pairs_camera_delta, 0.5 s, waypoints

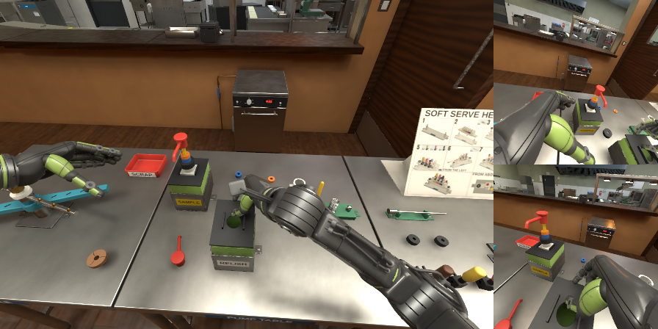R -28 99 523, -53 55 65, 5 -74 67, 15, tips 15 25 124, 15 65 125, 6 45 63, -10 43 56, -22 42 51. L -303 16 452, 76 39 52, 15 67 -73, 96, tips 15 12 123, 21 -106 124, 4 -106 125, -13 -107 122, -28 -104 102. Base. Head 11 43. Camera 1435, 0 -73 -68

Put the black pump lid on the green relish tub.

R: position x=+4 y=+3 z=-2 rotation rx=+0.2 ry=-0.8 rz=+0.9 grip=-15 thumb thumb_x=+1 thumb_y=+12 thumb_z=-3 index index_x=+1 index_y=-11 index_z=-3 middle middle_x=+0 middle_y=-1 middle_z=+1 ring ring_x=+0 ring_y=+0 ring_z=+0 little little_x=+1 little_y=+0 little_z=+0 | L: position x=+0 y=+0 z=+0 | base forward=+0 left=+0 turn_left=+0.0
